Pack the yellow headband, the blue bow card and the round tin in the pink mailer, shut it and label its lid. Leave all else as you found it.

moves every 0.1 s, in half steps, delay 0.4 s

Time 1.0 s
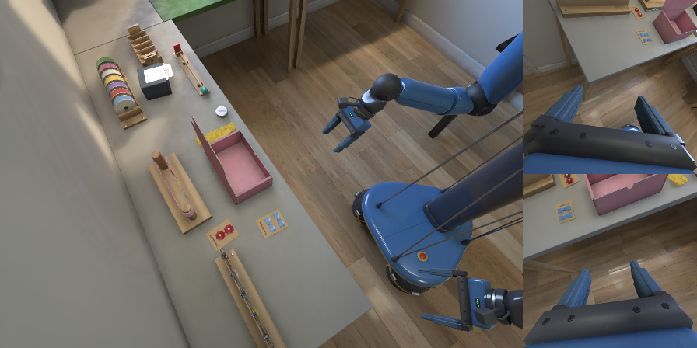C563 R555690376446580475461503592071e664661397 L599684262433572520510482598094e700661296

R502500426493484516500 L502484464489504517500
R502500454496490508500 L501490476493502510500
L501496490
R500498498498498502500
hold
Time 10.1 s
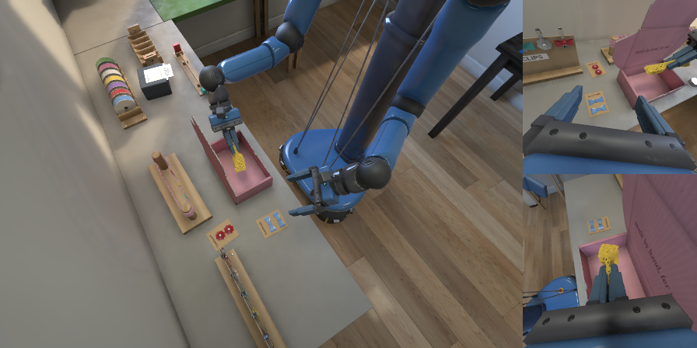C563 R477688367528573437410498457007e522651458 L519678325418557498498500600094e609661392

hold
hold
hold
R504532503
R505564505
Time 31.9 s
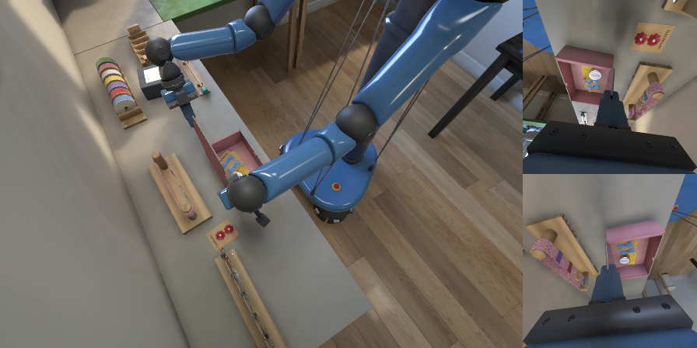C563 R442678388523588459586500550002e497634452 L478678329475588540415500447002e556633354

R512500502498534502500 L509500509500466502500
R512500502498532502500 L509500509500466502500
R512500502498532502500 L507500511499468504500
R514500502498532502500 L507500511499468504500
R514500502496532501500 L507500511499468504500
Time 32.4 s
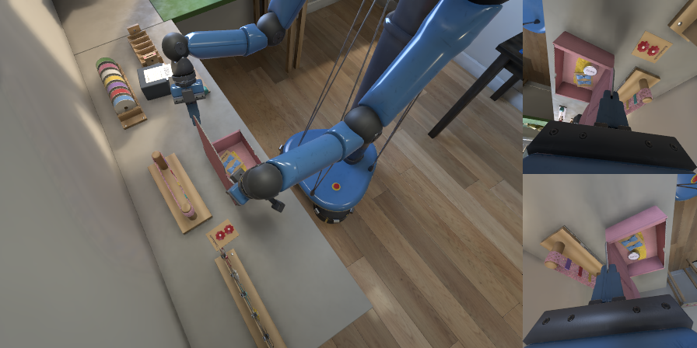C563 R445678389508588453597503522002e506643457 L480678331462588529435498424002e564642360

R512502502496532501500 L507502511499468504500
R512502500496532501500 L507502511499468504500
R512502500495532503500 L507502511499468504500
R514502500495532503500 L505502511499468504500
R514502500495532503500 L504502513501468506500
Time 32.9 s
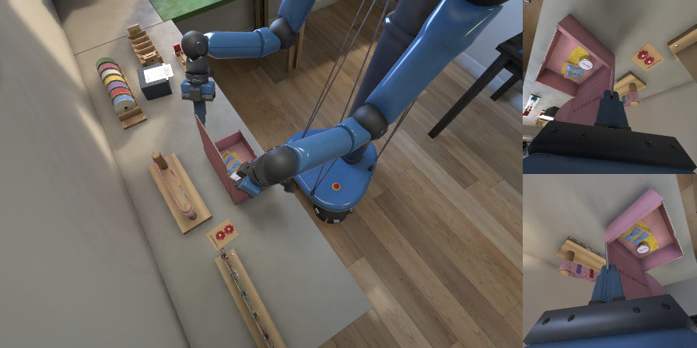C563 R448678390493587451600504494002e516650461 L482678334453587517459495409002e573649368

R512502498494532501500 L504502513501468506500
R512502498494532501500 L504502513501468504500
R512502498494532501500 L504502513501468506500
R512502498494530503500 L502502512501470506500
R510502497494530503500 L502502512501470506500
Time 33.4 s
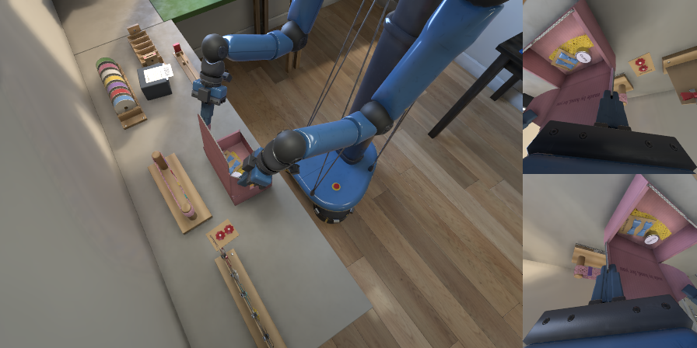C563 R452679390474584452592506461002e526655464 L484679337446584499492494400002e580655375

R511502495494532503500 L502502512501468506500
R511502495492532503500 L502502512501468506500
R513504496492530503500 L501502510501470508500
R513504496492530503500 L503504510501470508500
R511504495490530503500 L502502512503470508500
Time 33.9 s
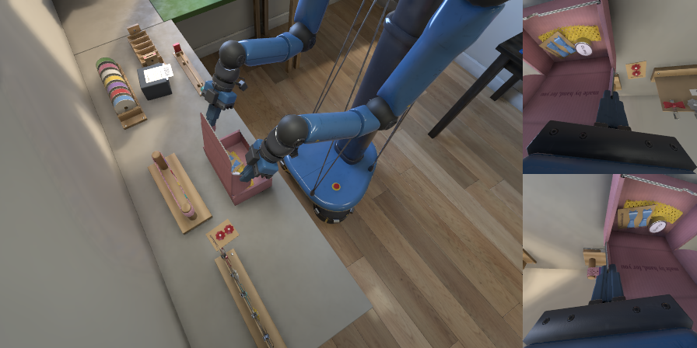C563 R455679389459581458575505435002e533657467 L485679340443581483523496403002e586657382

R510504497489528505500 L502504512501470510500
R514508500486526510500 L506508513498474516500
R518512504484522514500 L510512514495480520500
R521516509483514520500 L516516514491488525500
R523518511483506524500 L520518513486494526500
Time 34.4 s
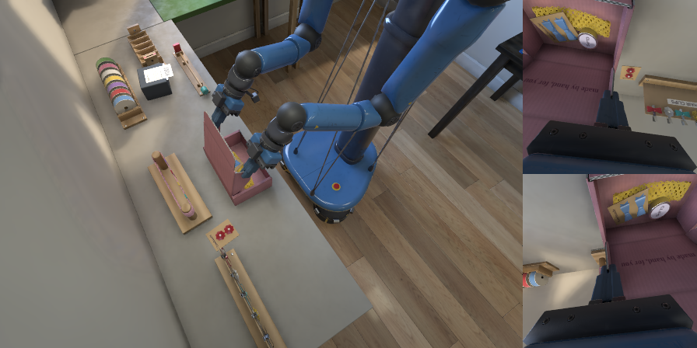C563 R458680388445576466553500415002e538658467 L485680343444576467551500414002e590659387

R522522513484500528500 L522520513484498526500
R518524513484498528500 L521522511482500526500
R516526512486496528500 L519524509480504526500
R514526512486496528500 L517524506481504524500
R512526514488496529500 L516524504481504524500
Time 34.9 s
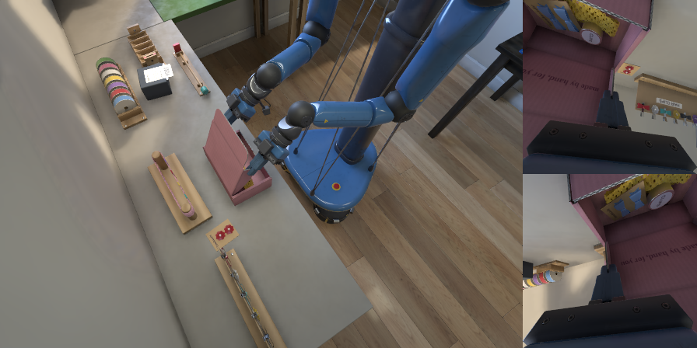C563 R463684390428559464541495409002e547661476 L489684347434559453561506421002e603661392

R513526512490494529500 L516524504481504524520
R511524510491494525500 L512522504481504518500
R507520509493496519500 L508518501484504514500
R505516505496496516500 L506514503488504513500
R502510502497498508500 L504508503
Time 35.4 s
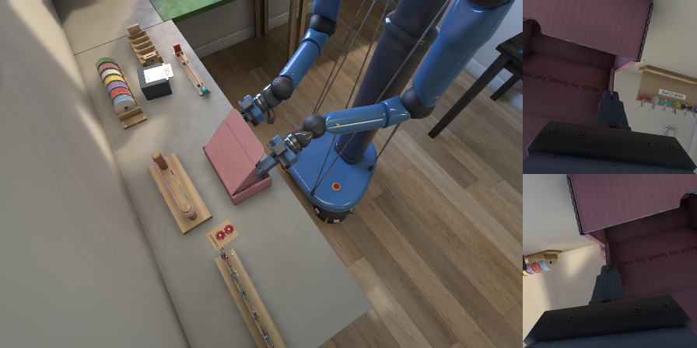C563 R467690393417532454547495412002e555661488 L494691349421532448556505418002e617661395

L502500500498500502500
hold
hold
hold
hold
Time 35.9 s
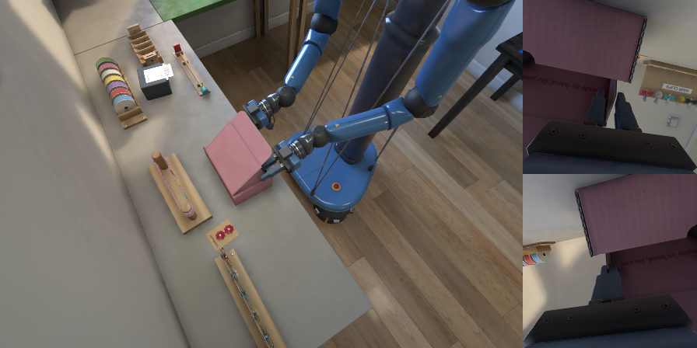C563 R469694394415517450550498414002e556661491 L496695350416518448553502415022e620660395

L524494515
L546490531496500497510
L545484541482504487500
L530478543465510475500
L519472549452514465500
L513468554445516460500
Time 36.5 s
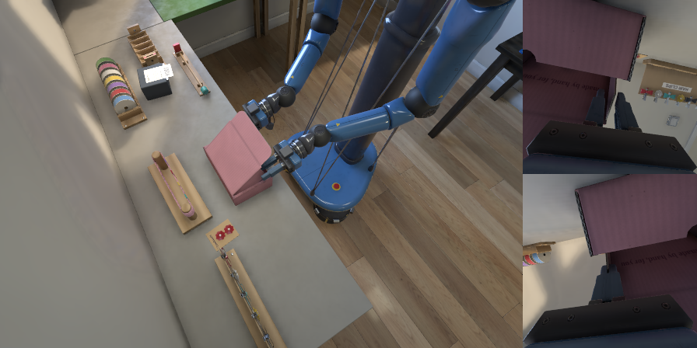C563 R469694394415518450550498414002e556661491 L498694351416517448553502415022e622660396

L508466558441518458500
L504462557442520456500
L499460554442522454500
L491458549440522455500
L482456544440522455500
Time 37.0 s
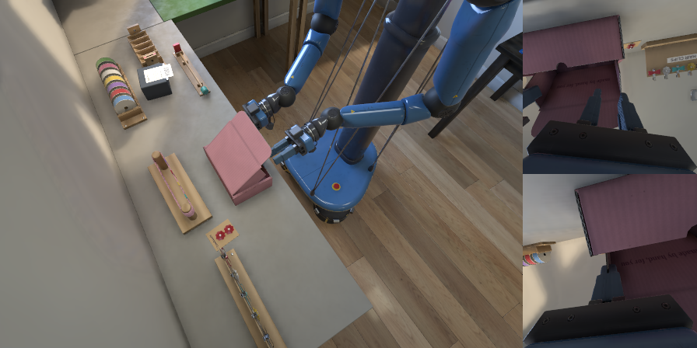C563 R469694394415518450550498414002e556661490 L506688364416521449540461417032e633658393

L477458537442522456500
L472468524447520460500
L470482510456516466500
R500500500 L461500491475510478500
R500500500500500500520 L455518478489504492500
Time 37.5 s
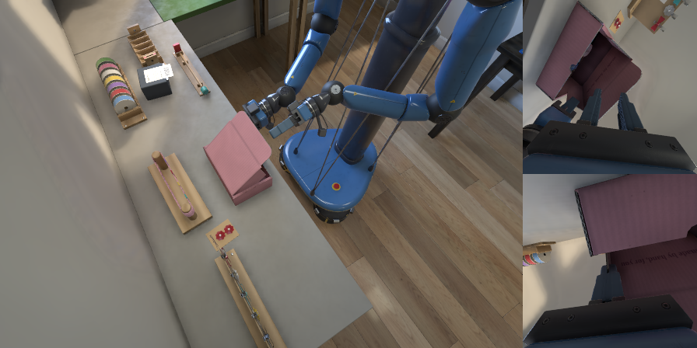C563 R469694394415518450550498414002e556661490 L505676379417529452498413450032e631658388

L468526481
L487528492
L498518498
L500508500
L500504500500500498500
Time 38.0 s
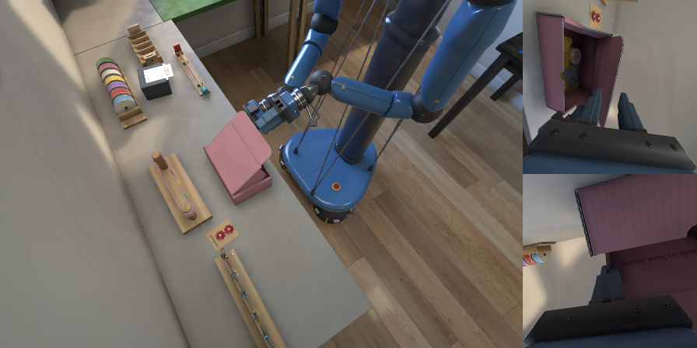C563 R469694394415518450550498414002e556661490 L495674380419534452471406482032e621660391

L500502500
hold
hold
R526494516
R546488533499500496478
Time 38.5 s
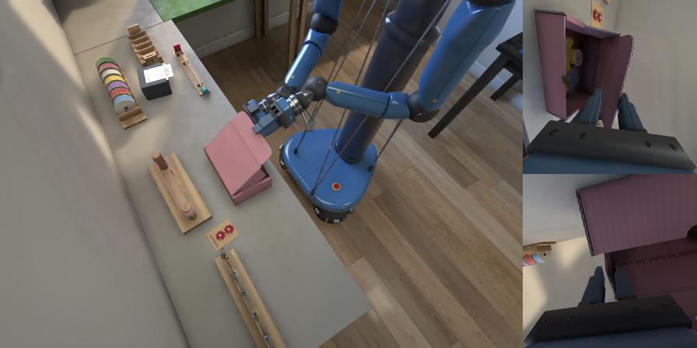C563 R469694394415518450550498414022e556661490 L494678379419534452471406483032e619661391

R537484541490500483500
R516478543484502470500
R497474536481504463500
R482472526479506461500
R470472512479510459500
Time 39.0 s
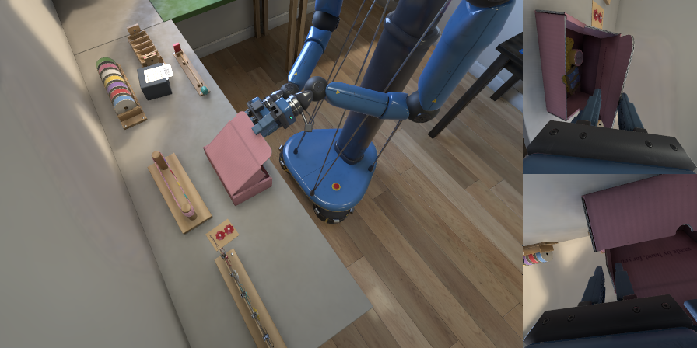C563 R474693398415519450550497413022e558660496 L494678378419534452471406483032e619661391

R462474501480510455500
R450478483479510449500
R440482464480508441500
R441490441481506433500
R450500422482506429500
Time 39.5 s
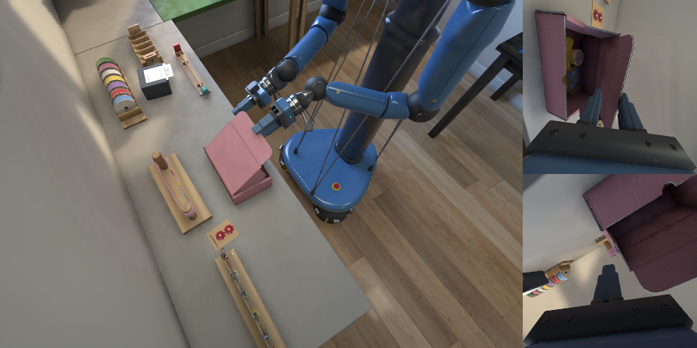C563 R472686406422538449539466415000e564659501 L494678379419534452471406483032e619661391

R462512410487510430500
R473524403493512430500
R485530403495514431500
R493534404497514431500
R502534415501514436500
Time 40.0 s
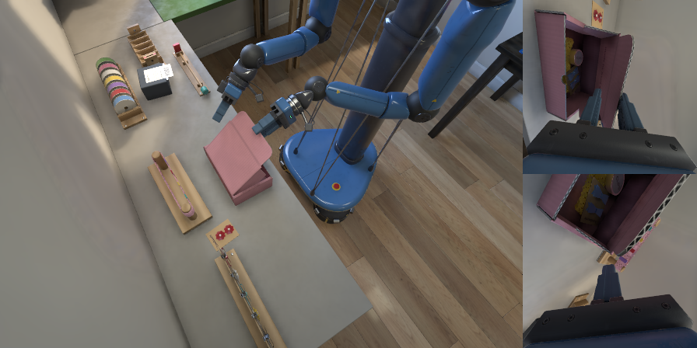C563 R459683397445563445508439421000e546661479 L494678379419534452471406483032e619661391

R506532426502514442500
R512534441503512452500
R518538454503510466500
R520538470501506480500
R516532486
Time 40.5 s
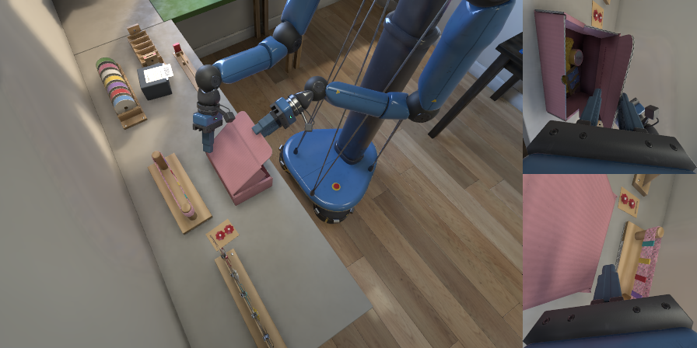C563 R453691368492584446455448427000e518648453 L494678379419534452471406483032e619661391

R510526497500500500500
R507522505 L500500500500500500477
R505514505 L509512505497500506500
L522530513492500513500
L528548516490500517500
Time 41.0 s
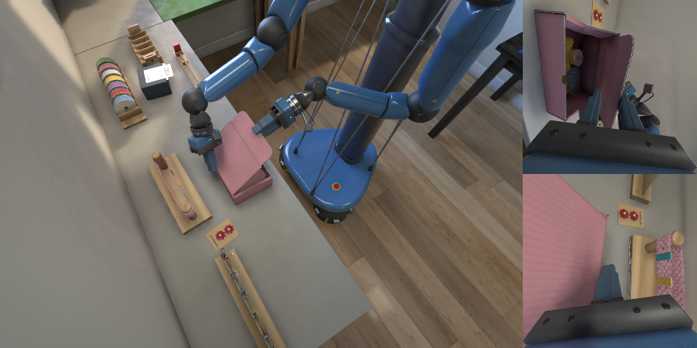C563 R457700357512584447437465431000e507636442 L494678378419534452470406483032e619661391

L524558513489500519500
L521564511489502521500
L517566510487502520500
L513564510489500519500
L509560507492500517500
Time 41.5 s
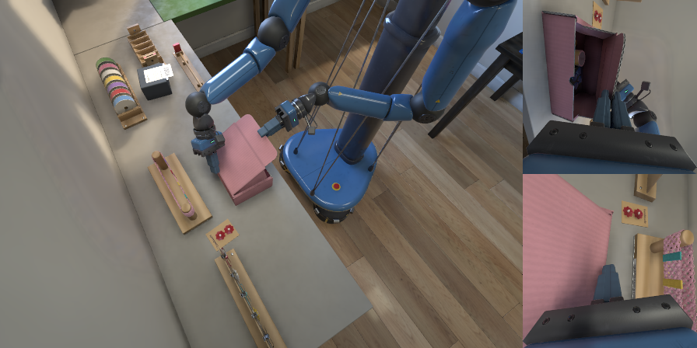C563 R458703358512584447437465431000e508637443 L497684381417525450478403487008e623660390

L504554503492500513500
L498548500
L492542497500500502500
L487540492
L480538487
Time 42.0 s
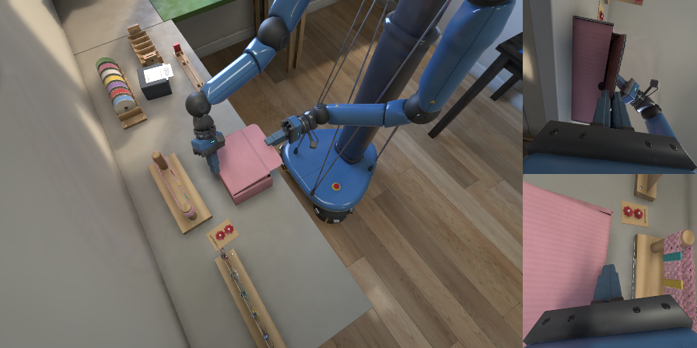C563 R458703358512584447437465430000e508637443 L502701383414504449497400498008e618661390

R500502500 L474532484500500498497
L476524485500500498497
L485514490503500496500
L489500492
L485486490503500494505
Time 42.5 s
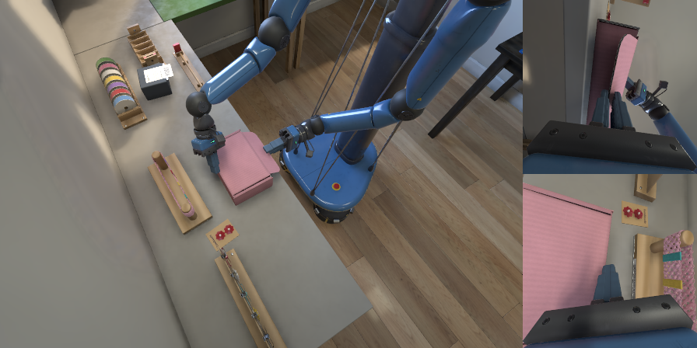C563 R458703358511584447437464431000e508637442 L500712382414499449501400501010e608661393

L482470487
L481460489
L483458492
L481458491503498496500
L479464489505498491500
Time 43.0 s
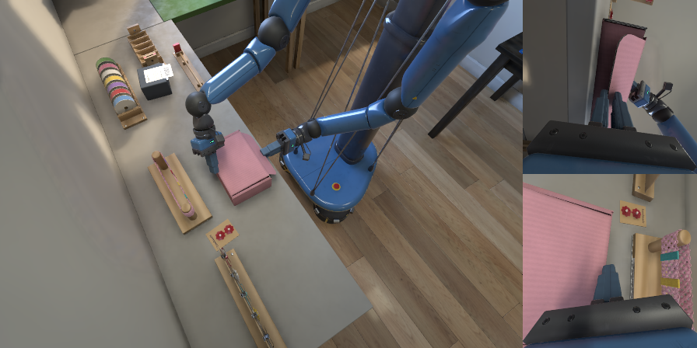C563 R457703357510584446437463431000e508637442 L497713381414499449501400501011e606661394

L478468487510500485500
L478474485513500480500
L480480487516498474513
L483488490516498472500
L485496490518500472500
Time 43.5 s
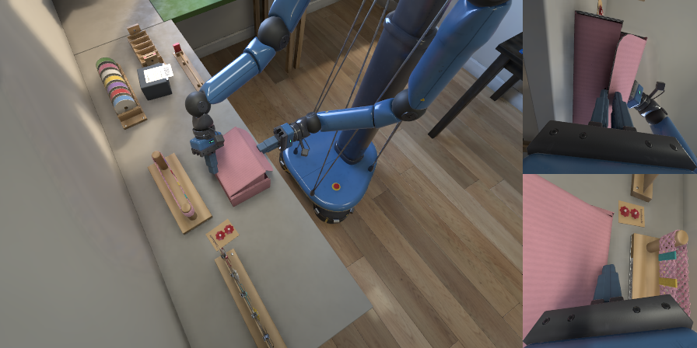C563 R457702357510583446438463431000e508637442 L495704379414500449500400500012e611661393

L487498492518500470500
L491496495518500472500
L492494497516500474500
L492496497513500476500
L494496499510500483500
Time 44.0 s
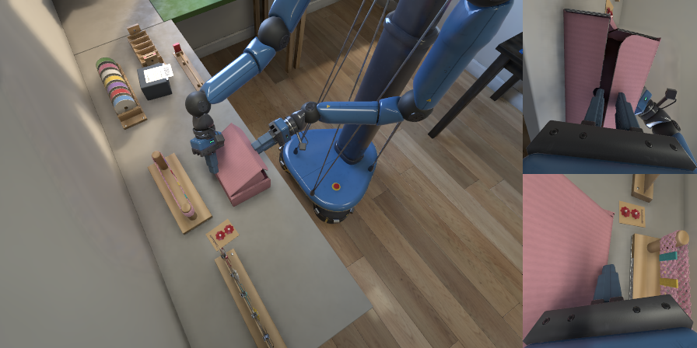C563 R457702357510583446438463431000e508637443 L491699377416523450480403489024e615661392

hold
hold
L496500499502502498500
L496508501507502491500
L498516502511502481500
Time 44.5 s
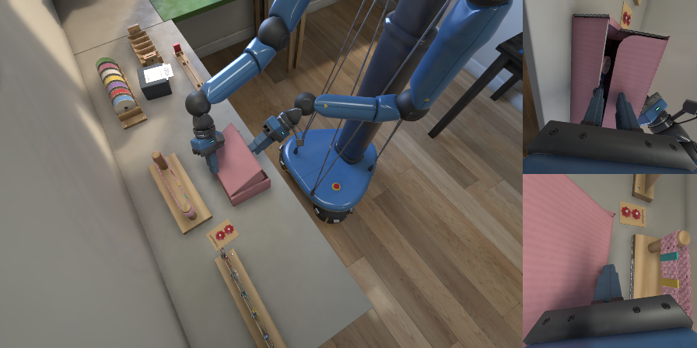C563 R458702357511584446438464431000e508637443 L490698376425548455458412476025e613661393

L499522504513502480500
L501528504513502482500
L505528507508502487500
L509526509505500491500
L516516512
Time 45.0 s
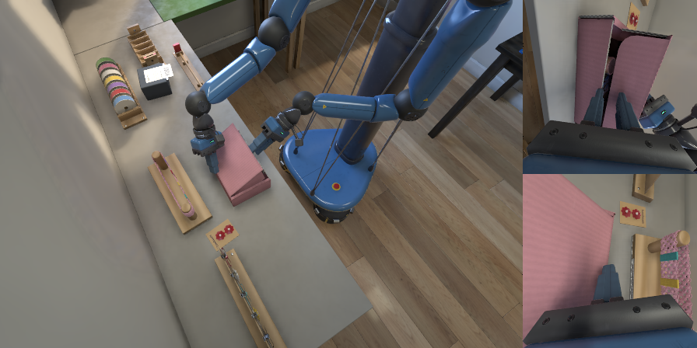C563 R458702357511584446438464431000e508637443 L490700376428555457453416472025e611661393

L520504515
L514500512
hold
hold
hold
